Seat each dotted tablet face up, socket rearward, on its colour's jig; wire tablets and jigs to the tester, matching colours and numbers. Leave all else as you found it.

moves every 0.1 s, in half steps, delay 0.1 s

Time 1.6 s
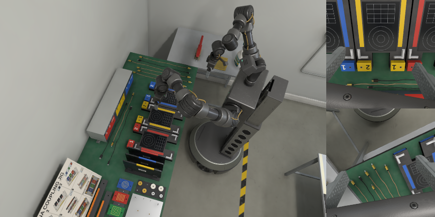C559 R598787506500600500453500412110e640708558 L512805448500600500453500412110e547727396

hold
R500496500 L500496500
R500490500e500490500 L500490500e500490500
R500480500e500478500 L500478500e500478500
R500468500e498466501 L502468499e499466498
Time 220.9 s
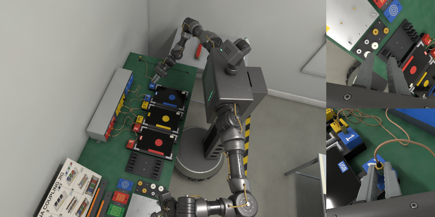C559 R497848524439551439429499571013e564760591 L510794295464587533477458588022e594734281

R503524501
R503514501
R503506501
R503502501
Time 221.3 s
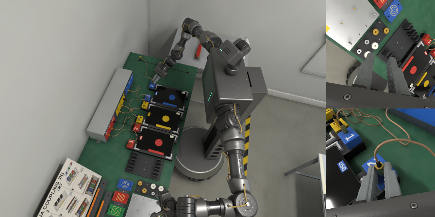C559 R497848524439551439429500570012e564761591 L509794295464587533477458588022e594734281

hold
hold
hold
hold
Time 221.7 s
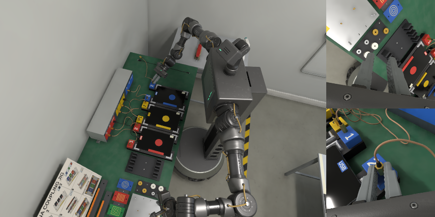C559 R497848524440552440429500570012e564760592 L509794295465588533477458588022e594734281

R502502499502500499510
hold
hold
R500500500
R507492510499500498500
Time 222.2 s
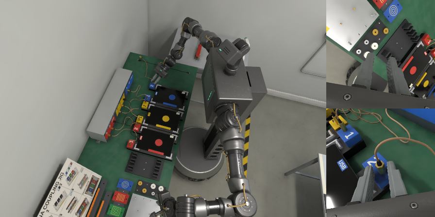C559 R498848524440553440429499570022e564760592 L509794295465588533477458588022e594734281

R521476528499502498500
R519462557501514493497
R502456589503532483500
R476462609505548476500
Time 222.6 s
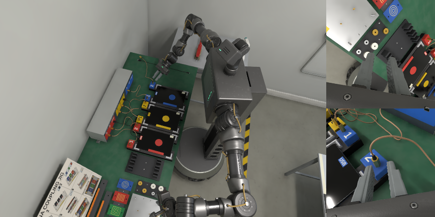C559 R500843532438556444434502575022e570755595 L509794295465588533477458588022e594734281

R458478617506558473500
R446492620506566473500
R443502622507568477500e487484499
R443506622507570482500e472492495
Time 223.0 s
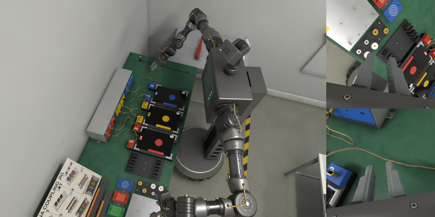C559 R492839555432569474471508595019e576747598 L509794295465588533477458588022e594734281

R441510623507570486500
R440516621507570490500
R441518618508570494500
R442524616508572499500
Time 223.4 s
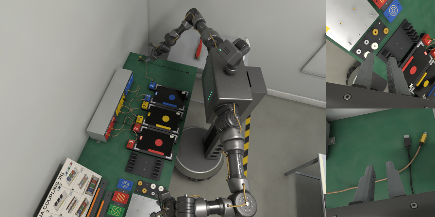C559 R480841580435575509519505598019e569746596 L509794295465588533477458588022e594734281

R444528610511570504500
R454534593510562507500
R464540571509550505500
R477534543506532504500
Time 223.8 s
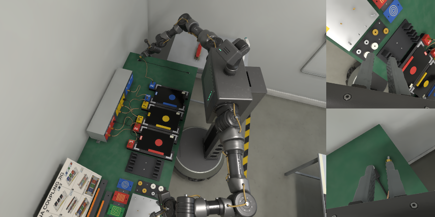C559 R469847601445572542561501579019e556753590 L509794295465588533477458588022e594734281

R490518517
hold
hold
hold
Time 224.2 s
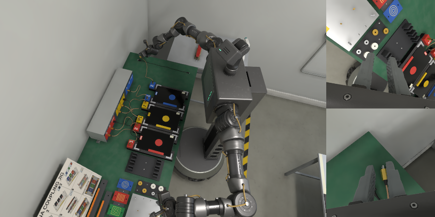C559 R467850605448571548568500573019e550758586 L509794295465588533477458588022e594734281

hold
R498502501
R500512500e490502493
R502532499499500498500
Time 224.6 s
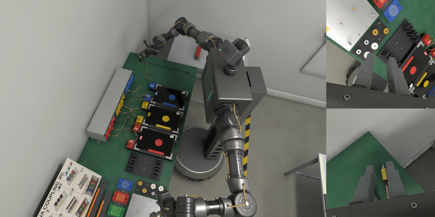C559 R467851605448571548568500573019e550758586 L509794295465588533477458588022e594734281

R499546498
R502552499
R500538500
hold
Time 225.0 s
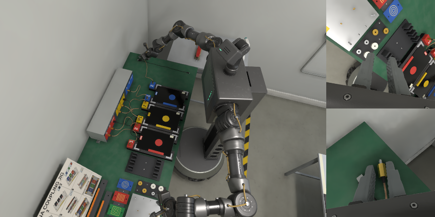C559 R467860605449571548568500573019e547762582 L509794295465588533477458588022e594734281

hold
hold
R500500500500500500481
hold
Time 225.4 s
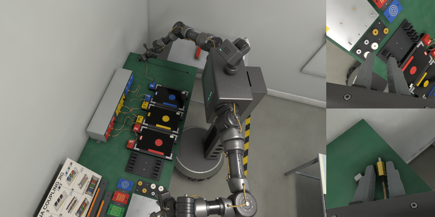C559 R468861605449571548568500573019e547764581 L509794295465588533477458588022e594734281

R500500500
hold
hold
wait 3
R501474497
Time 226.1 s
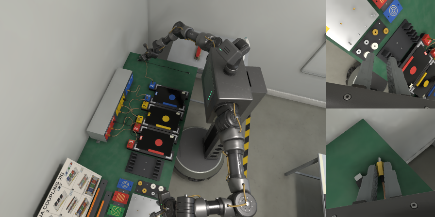C559 R467861605449571548568500573012e547764581 L509794295465588533477458588022e594734281

R499446494498498501500
R499414483496498502500
R500396470496496502500
R499390448493492503500
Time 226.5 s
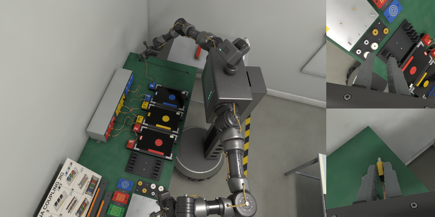C559 R467851603448571547568501574012e550757586 L509794295465588533477458588022e594734281

R498396431491488504500
R498410411490486507500
R496422397488484508500e509464511
R494440384485482507500
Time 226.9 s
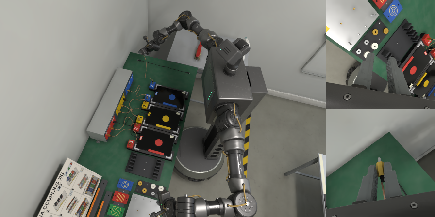C559 R467830590443572539562507578012e556747591 L509794295465588533477458588022e594734281

R496454377485482507500
R494470369484482507500
R493480367484480509500
R493496367484480509500
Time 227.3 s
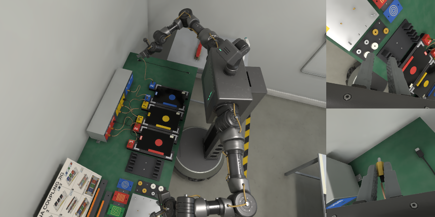C559 R467820565435572524551518584012e555744591 L509794295465588533477458588022e594734281

R492508370484480509500
R491524372484480509500e464532472
R489538376484480509500e462538469
R487556383484482509500
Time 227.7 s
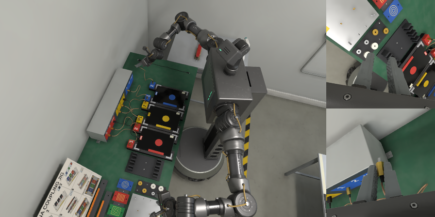C559 R465821539428569507538530587012e548749587 L509794295465588533477458588022e594734281

R486574399486484508500
R484590424490486507500
R480598450494490505500
R475580474495494504500
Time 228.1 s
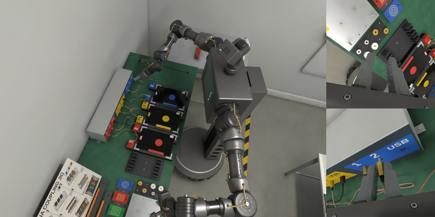C559 R462835518425566493526540588012e541762578 L509794295465588533477458588022e594734281

R473552493
R481522502
R492508501
hold
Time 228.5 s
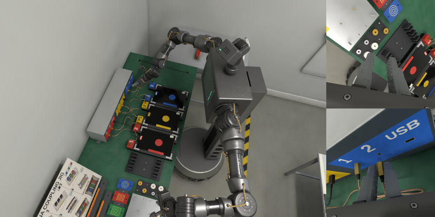C559 R457847514424564489523542588012e538770573 L509794295465588533477458588022e594734281

R501500502
hold
R499502503
R493502503
R488500503e489494496
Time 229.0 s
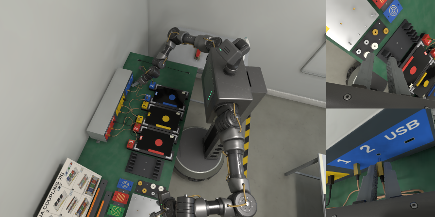C559 R457847514424564489523542588012e538770572 L509794295465588533477458588022e594734281

R486500502
R482500504
R476500506
R469498509
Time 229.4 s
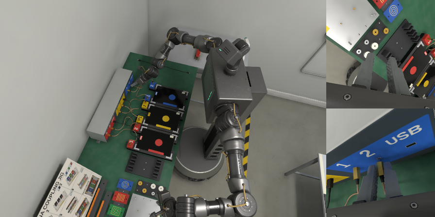C559 R455848515424564489523542588012e537769572 L509794295465588533477458588022e594734281

R464498512
R467500510
hold
R481500506
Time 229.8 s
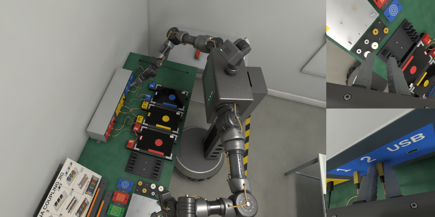C559 R453847515425565488523542588013e536768571 L510794295464587533477458588022e594734281

R493500503
R496498502
R498498501
hold
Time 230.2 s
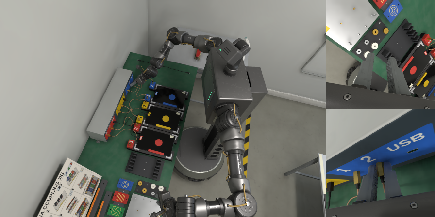C559 R453847515425565489523542588012e536769571 L509794295465588533477458588022e594734281

hold
hold
R496498502500500500510
hold
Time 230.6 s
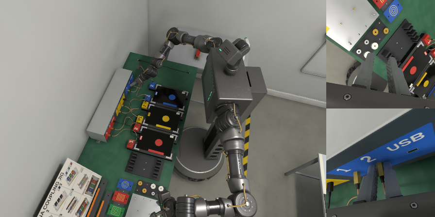C559 R453847515424564489523542588012e536769571 L509794295465588533477458588022e594734281

hold
hold
R504500500
R523484503
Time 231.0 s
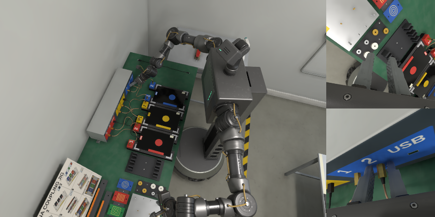C559 R453847515424565489523542588022e536769571 L509794295465588533477458588022e594734281

R543464509
R567442518500498491500
R587432527501496482500
R605438539503496472500e543420557
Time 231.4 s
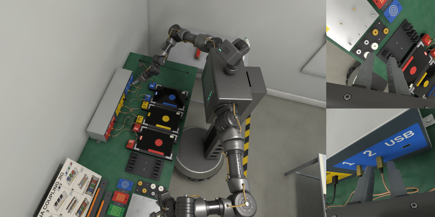C559 R461841517426566489524541588022e541764577 L509794295465588533477458588022e594734281

R619456546504494465500e546420554
R624472552503494462500
R627486553504494461500
R630492556504492461500
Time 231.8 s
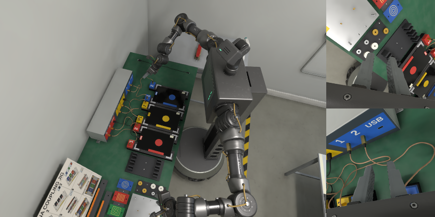C559 R483831526442580488528534590022e551750588 L509794295465588533477458588022e594734281

R632498555504492461500
R632504555502492460500
R633508557504494459500
R633512557504494459500
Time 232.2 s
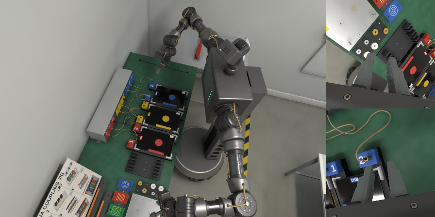C559 R509830537465593487531524592022e564742595 L509794295465588533477458588022e594734281

R632514555502492460500
R633520557502492460500
R630526556502492460500
R629532554501492458500
